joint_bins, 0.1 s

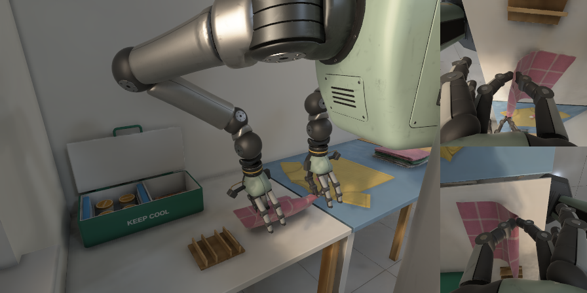R joints 86 10 -123 105 -62 -13 -13, 390 -54 116, 1 -7 -100, -96 -29 1, 0, tips 0 -4 145, 23 78 145, 0 9 148, -23 78 145. L joints 78 51 -124 127 -44 -29 -10, 322 176 114, 5 -19 -98, 96 29 -1, 0, tips 0 8 146, 23 -78 145, 0 -6 148, -23 -78 145. Torso joints 888. Base. Camera -312 401 573, 93 -15 -34, -17 -98 -3

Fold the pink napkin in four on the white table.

128 128 128 128 128 128 128 0 128 128 128 128 128 128 128 128 128 128 128 128 128 128 128 128 128 128 128 0 128 128 128 128 128 128 128 128 128 128 128 128 128 128 128 128
